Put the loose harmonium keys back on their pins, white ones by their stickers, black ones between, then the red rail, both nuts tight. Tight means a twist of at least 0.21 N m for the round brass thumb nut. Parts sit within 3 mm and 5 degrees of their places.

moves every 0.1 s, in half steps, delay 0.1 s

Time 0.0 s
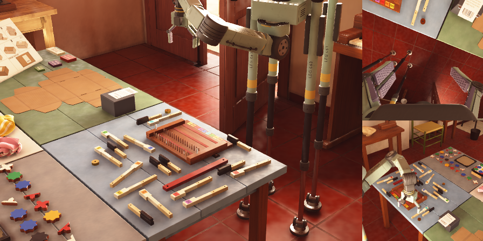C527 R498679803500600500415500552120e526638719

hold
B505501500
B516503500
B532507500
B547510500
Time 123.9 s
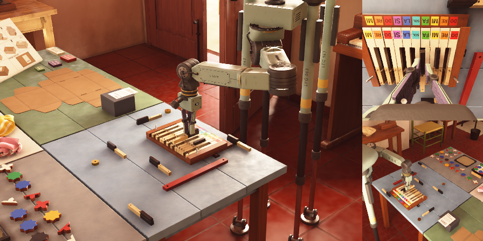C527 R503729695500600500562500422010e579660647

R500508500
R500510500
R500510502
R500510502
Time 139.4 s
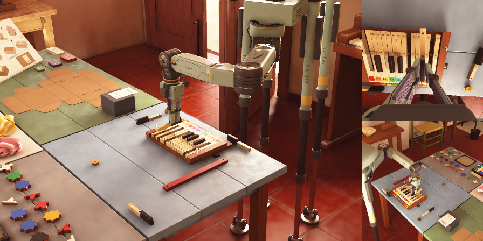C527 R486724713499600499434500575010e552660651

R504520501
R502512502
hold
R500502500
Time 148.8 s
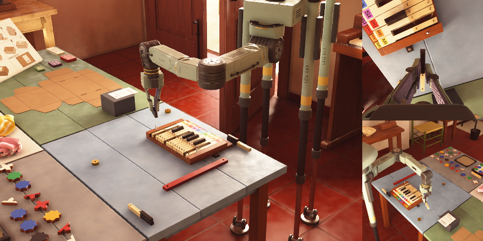C527 R467723737500600500407500462010e523661667

R534500466500392498500
R536500465500392498500e541502473
R534500464500392500500
R534502464500394500500
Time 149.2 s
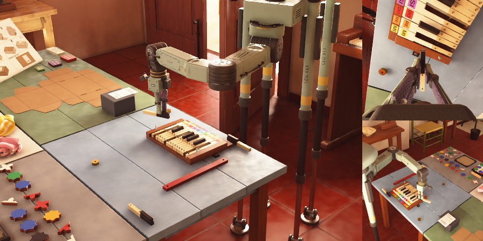C527 R474723730500600500460500408010e532660661

R534500466500394498500
R532500468500398498500
R527506473500414500500
R519514477500436500500
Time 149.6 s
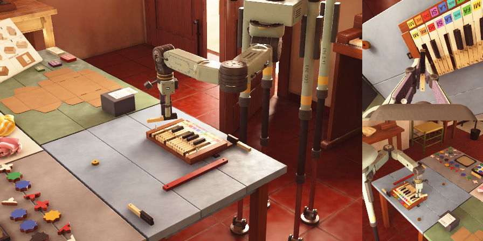C527 R481723723500600500533500406010e541660656

R512520486500462498500
R505524495500482498500
R502520500500494500500e500518500
R500514500
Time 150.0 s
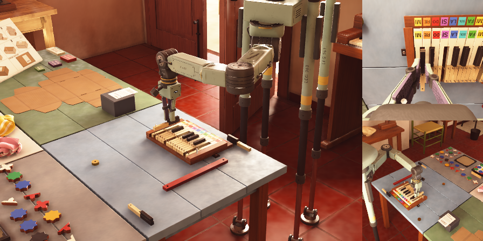C527 R484727719501600500561500421010e545661654

hold
hold
hold
R500500500
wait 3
R498504500500498500500
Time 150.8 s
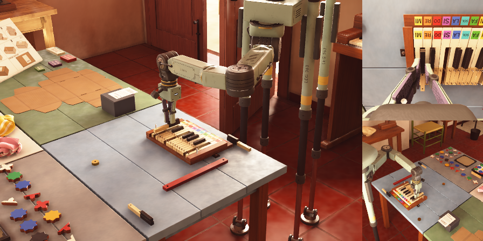C527 R484729719500600500562500421010e546663654

R498506500
R500508500
R500510500
R500512500
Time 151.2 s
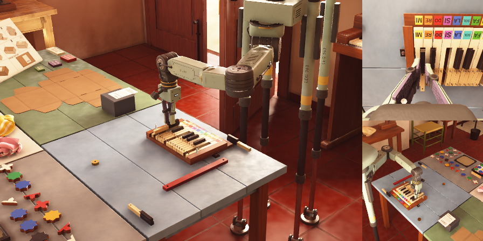C527 R483730719500600500562500422010e545663654

R500510500
R500510500
R500510500
R500510500
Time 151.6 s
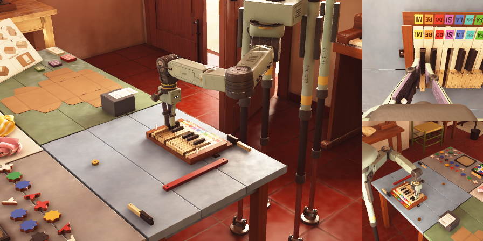C527 R483732720500600500562500422010e545664654

R500510500
R500510500
R500508500
R500506500
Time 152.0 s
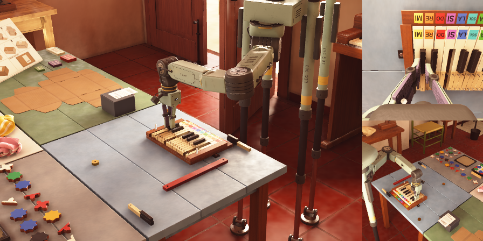C527 R483734720500600500562500422010e545665654

R500504500500500500510
R500502500500500500504
hold
hold
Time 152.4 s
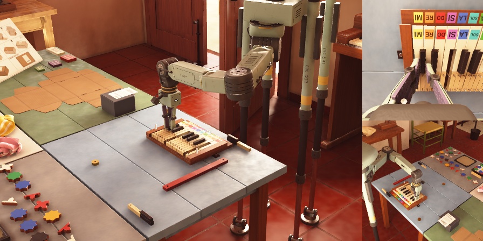C527 R483735720500600500562500422014e545666654

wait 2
R500490500
R502478498500502500500
R507456493500508500500
R518442486500518500510
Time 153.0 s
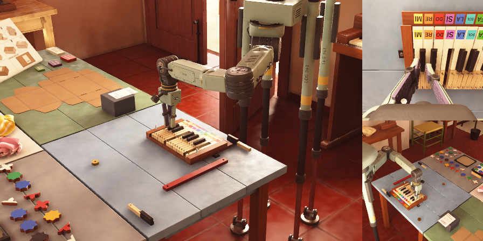C527 R484732719500600500562500421014e545665654

R543452469500540500500
R564472448500562500500
R584488431500582500500
R599496419500598498500e644504476
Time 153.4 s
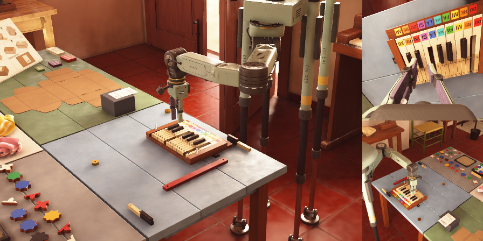C527 R493723711499600500532500405024e556659650

R603500417500602498500e656508489
R605502417500604498500
R599500419500600500500
R592500426500594500500
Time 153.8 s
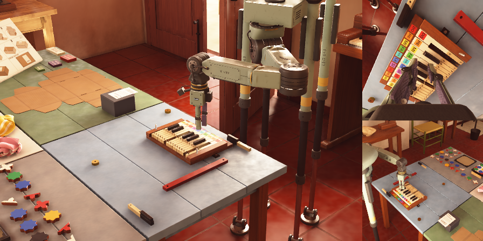C527 R515723694500600500461500408024e589661648

R575506440498574498500
R553512457498554498500
R529512476500530498500
R511510491500512498500
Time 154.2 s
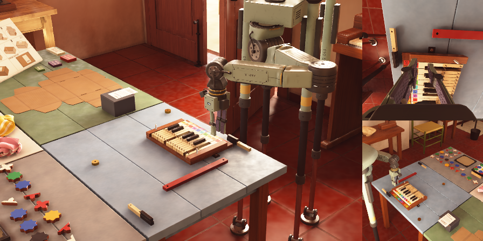C527 R528724684499600500425499434024e614662654

hold
hold
R500500498500500500500
hold
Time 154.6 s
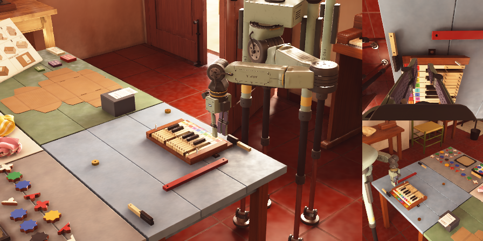C527 R529725683500600500421500438024e615662655

hold
R500506502 B499500500
B491503500
B476507500
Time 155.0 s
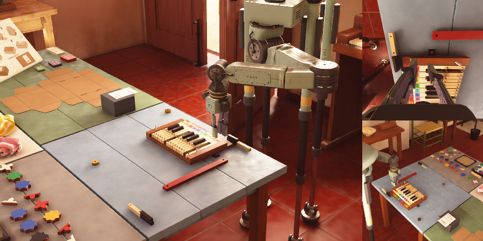C527 R530726683500600500421500438024e615662655

B461512500
B453514500
B456514500
B467511500
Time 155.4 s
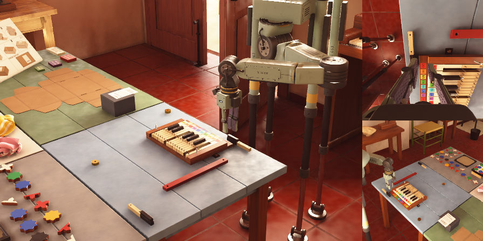C527 R542726694500600500421500438024e626662664

B484505500
hold
hold
hold
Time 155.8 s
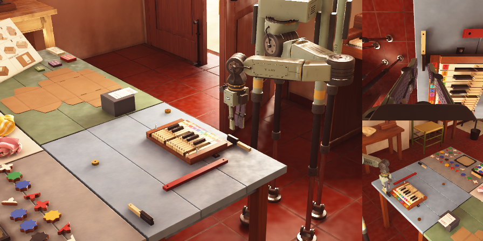C527 R547726698500600500421500438024e633662670

hold
hold
hold
R500502500
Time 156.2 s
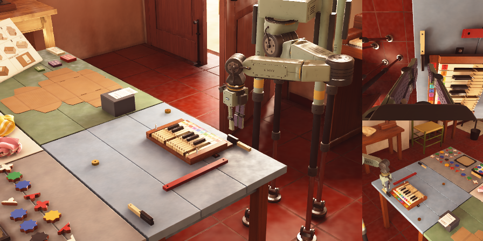C527 R546726698500600500421500438024e632662670

R500506500
R500518500
R500528500
R500538502500498500500
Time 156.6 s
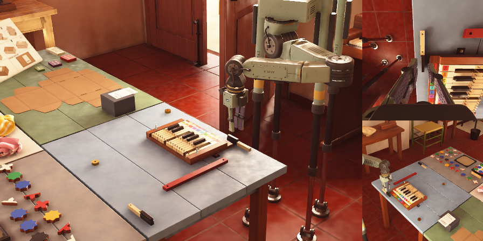C527 R546729698500600500421500438024e632663670

R500542500
R500540500
R500534500
R502520500
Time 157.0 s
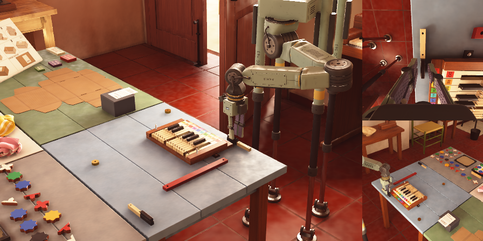C527 R547737698500600500422500438024e632667670

R500510500500500500476
R500504500
hold
hold
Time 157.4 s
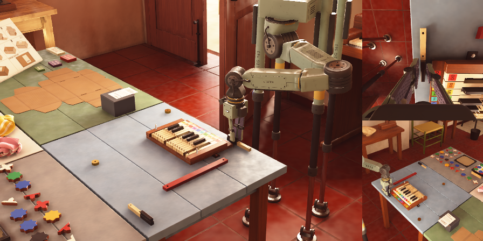C527 R547739698500600500422500438013e632668670

R500500500
hold
hold
hold
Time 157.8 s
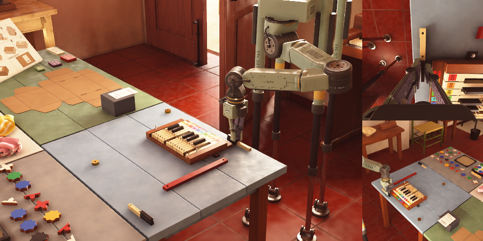C527 R547739698500600500422500438010e632668670

hold
R500496500
hold
hold
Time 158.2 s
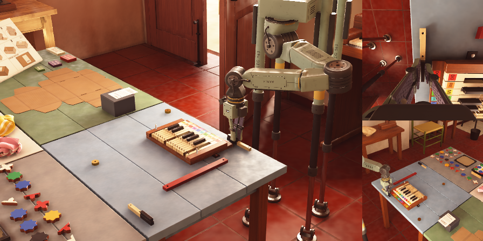C527 R547739698500600500422500438010e632668670

hold
R500492500
R498480500
R496456499500504500500
R491436495500512500500
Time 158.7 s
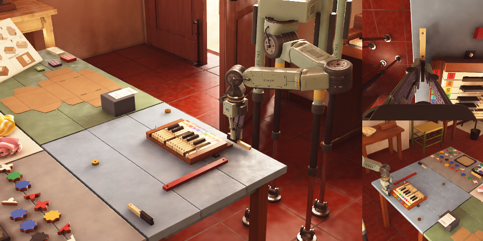C527 R546737698500600500422500438010e632667670

R478434489500532500500
R461442481500554500500
R442466473500578500500e445494481
R431486466500592500500e435508478
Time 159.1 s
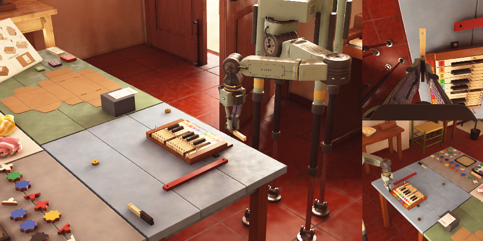C527 R542724696500600500410499456010e628660668

R425498463500602500500e429510480
R425500463500606500500
R425500463498604500500
R429500466498598502500
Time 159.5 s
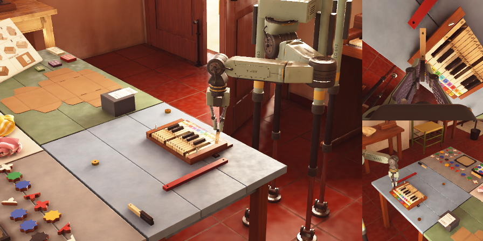C527 R527723688500600501403500523010e615662664

R442508473500582502500
R455514479500562502500
R474520487498536500500
R489524493498518500500
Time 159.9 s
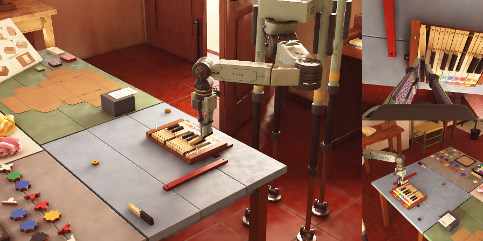C527 R515724683500600501432500573010e603663663

R498520498
R500514500
hold
hold
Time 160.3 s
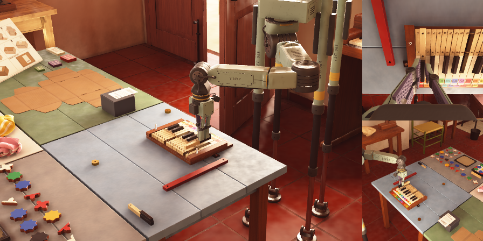C527 R514728682500600500438500579010e602664662

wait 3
R500502500
R498504500
R498508500500498500500
R500510500
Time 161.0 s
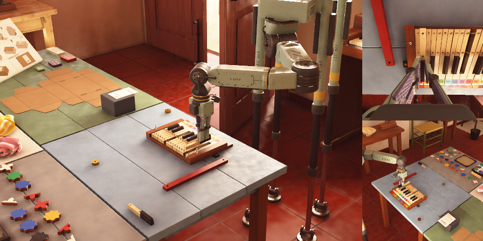C527 R514728682500600500438500578010e602665662

R500512500
R500512500
R500512500
R500512500
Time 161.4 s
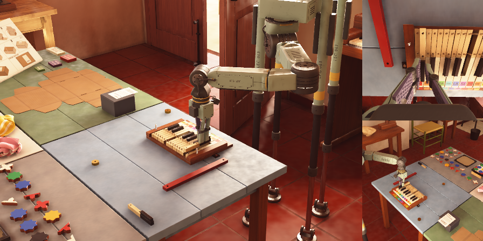C527 R513730682500600500437500578010e602666662

R502512500500500500500
R502512500
R502512500
R500512500
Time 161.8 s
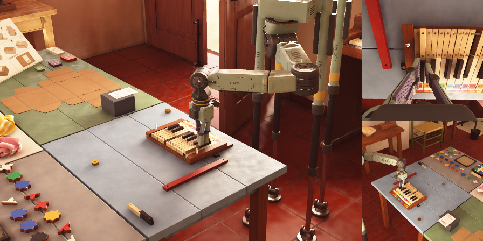C527 R513733682499600500438500578010e602667662

R500510500
R500508500
R502506500500500500510
R502502500500500500504
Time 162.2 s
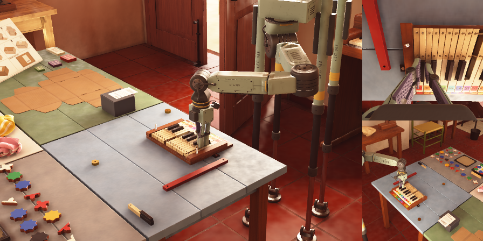C527 R513735682500600500438500578010e602668662

R500500500
hold
hold
hold
R500492500
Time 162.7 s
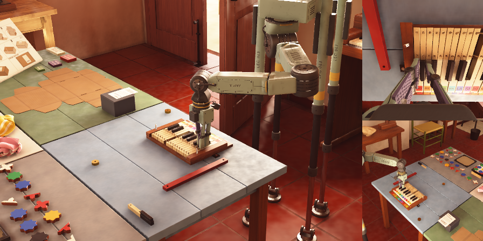C527 R513735682500600500438500578014e602668663

R500478498
R501456492500496500500
R502442482500488500510
R503448455500470500500e512482501
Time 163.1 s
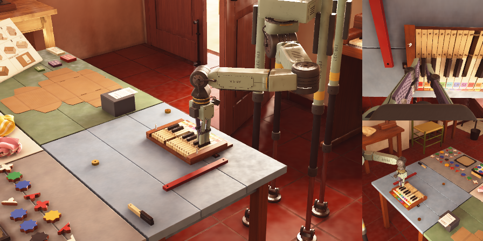C527 R513729681500600500436500577014e602666662

R505464425500452500500
R508484398502436500500
R509496380500426500500
R511500372500420500500
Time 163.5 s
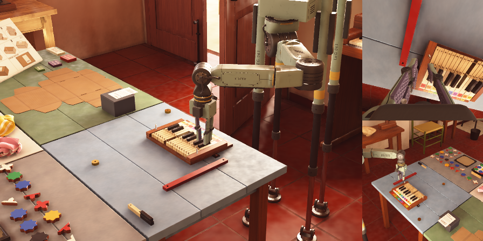C527 R515723664500600501413500549024e605662663

R511500372498420500500
R510500370498418500500
R509500372498420500500
R509500372498420500500
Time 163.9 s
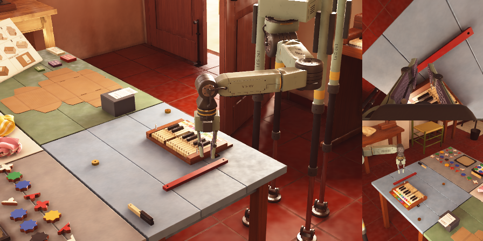C527 R517723641500600501400500500024e604662663

R510500370498418500500
R509500378498422500500
R508502386496428499500
R505506411496444499500
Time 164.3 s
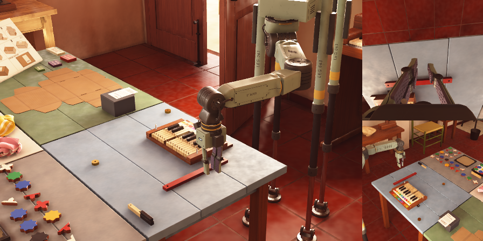C527 R519723612500600502420501440024e595662662

R502510437496462500500
R500512466496480500500
R498510486498492500500
hold
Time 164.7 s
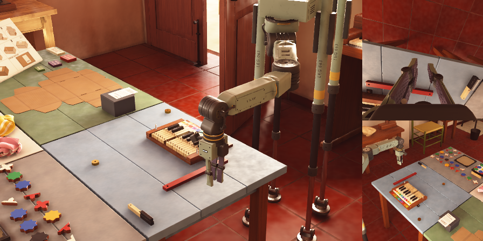C527 R520725600500600500437500423024e585663663

hold
R500500500498500498500
hold
hold
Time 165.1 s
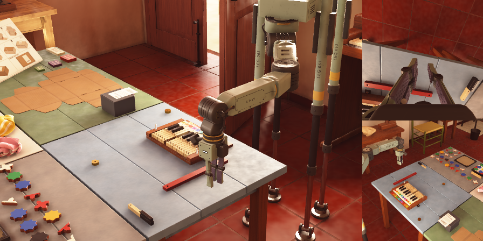C527 R520725600500600500437500422024e585663663

B501500499
B508502495
B520506488
R498504498 B535509479
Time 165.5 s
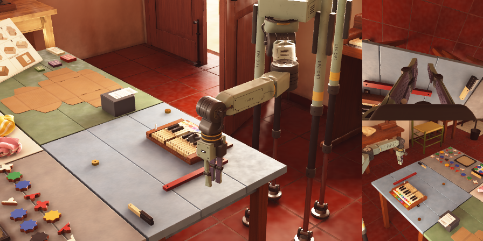C527 R518724599500600499437500423024e584663662

B548512470
B556514465
B561516462
B561516462
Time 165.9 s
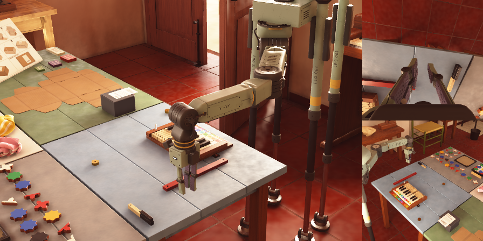C527 R494725590500600500430500428024e568663649

B555514465
B546512471
B536509478
B521506487
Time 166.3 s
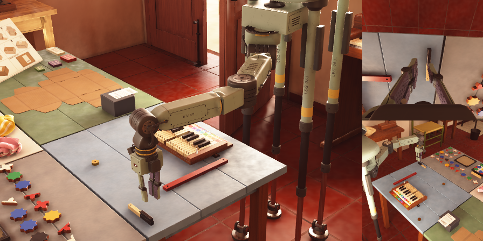C527 R467725582500600500424500435024e545663632

hold
hold
hold
hold
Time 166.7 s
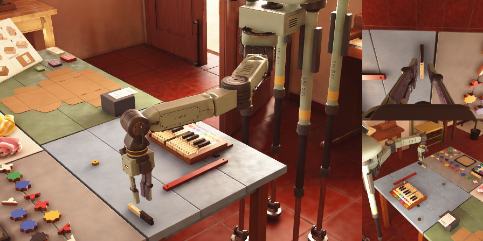C527 R464725581500600500423500437024e540663629

hold
hold
hold
hold
R502504500
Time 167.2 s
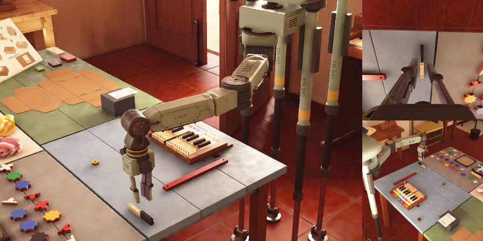C527 R464725581500600500423500437024e540663629

R502508500
R506520497
R505530495500498500500
R508542497
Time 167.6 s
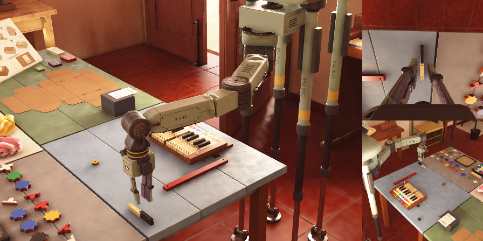C527 R464727580500600500423500437024e540664629

R504546498
R504546500
R500538500
R500524500
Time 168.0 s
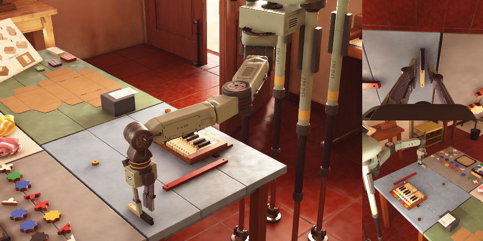C527 R465736580500600500423500436024e541668629

R500510500500500500476
R500504500
R500502500
hold
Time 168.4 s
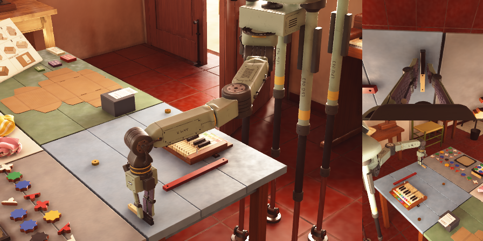C527 R465739580501600500423500436016e540670629

R500502500
hold
hold
R500492500
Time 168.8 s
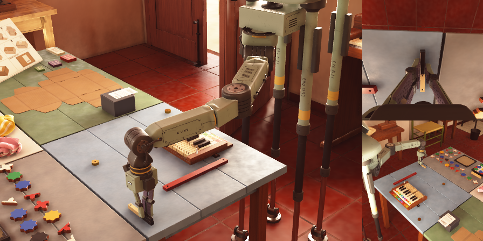C527 R465739580500600500423500436010e540670629

R500480502
R501456508500496500500
R504438520500492500500
R512442547500482500500
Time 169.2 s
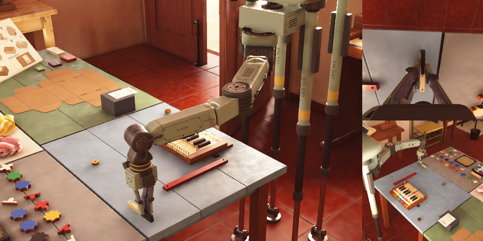C527 R465735581500600500424500435010e541668628

R520464578500474500500
R525484606502464500500
R529496619502458500500
R530500627504454500500
